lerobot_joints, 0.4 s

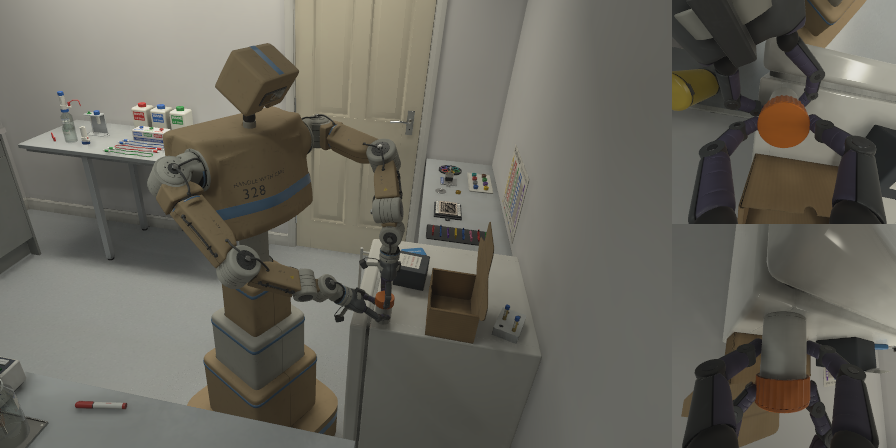R joints 51 -1 -98 57 -3 -11 -28, 453 136 37, 43 72 -55, -86 51 0, 43, tips 0 -30 145, 0 30 146. L joints 92 2 -122 63 -62 15 107, 455 139 88, 0 0 -100, -68 74 0, 50, tips 0 33 145, 0 -33 146. Torso joints 620. Base. Camera 1064 -837 991, -56 67 -49, 75 66 4
{"right_j1.pos": 50.6, "right_j2.pos": -1.2, "right_j3.pos": -97.7, "right_j4.pos": 57.5, "right_j5.pos": -2.8, "right_j6.pos": -11.5, "right_j7.pos": -27.6, "right_grip.pos": 34, "right_thumb_x.pos": 0.0, "right_thumb_y.pos": -30.0, "right_thumb_z.pos": 145.3, "right_index_x.pos": 0.0, "right_index_y.pos": 29.7, "right_index_z.pos": 146.0, "left_j1.pos": 91.7, "left_j2.pos": 2.0, "left_j3.pos": -121.9, "left_j4.pos": 63.1, "left_j5.pos": -61.6, "left_j6.pos": 15.1, "left_j7.pos": 107.3, "left_grip.pos": 40, "left_thumb_x.pos": 0.0, "left_thumb_y.pos": 33.2, "left_thumb_z.pos": 145.4, "left_index_x.pos": 0.0, "left_index_y.pos": -33.4, "left_index_z.pos": 146.0, "t1.pos": 620.4, "forward.pos": 0.0, "left.pos": 0.0, "turn_left.pos": 0.0}

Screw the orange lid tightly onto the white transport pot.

{"right_j1.pos": 50.7, "right_j2.pos": -1.2, "right_j3.pos": -97.7, "right_j4.pos": 57.6, "right_j5.pos": -2.9, "right_j6.pos": -11.5, "right_j7.pos": -27.6, "right_grip.pos": 22, "right_thumb_x.pos": 0.0, "right_thumb_y.pos": 5.0, "right_thumb_z.pos": 129.8, "right_index_x.pos": 0.0, "right_index_y.pos": -18.6, "right_index_z.pos": 120.3, "left_j1.pos": 95.8, "left_j2.pos": -0.6, "left_j3.pos": -132.5, "left_j4.pos": 65.9, "left_j5.pos": -52.0, "left_j6.pos": 21.4, "left_j7.pos": 63.5, "left_grip.pos": 28, "left_thumb_x.pos": 0.0, "left_thumb_y.pos": -3.2, "left_thumb_z.pos": 130.8, "left_index_x.pos": 0.0, "left_index_y.pos": 17.7, "left_index_z.pos": 121.2, "t1.pos": 620.2, "forward.pos": 0.0, "left.pos": 0.0, "turn_left.pos": 0.0}
